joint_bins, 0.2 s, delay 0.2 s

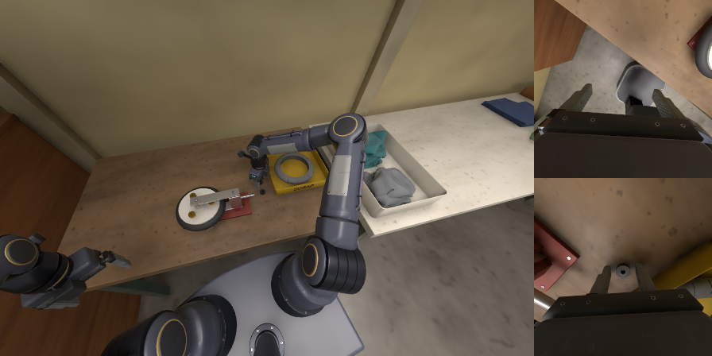R joints 27 57 43 93 -67 63 1, 508 -184 817, 0 0 -100, 70 -71 0, 44. L joints 0 -15 -17 129 -27 62 16, 252 337 992, 0 0 -100, 36 -93 0, 110. Torso joints 504. Base. Camera 40 -28 1508, 55 -23 -80, -38 -92 0

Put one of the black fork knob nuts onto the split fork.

128 128 128 128 127 127 129 102 128 128 128 128 128 128 128 255 128 128 128 128
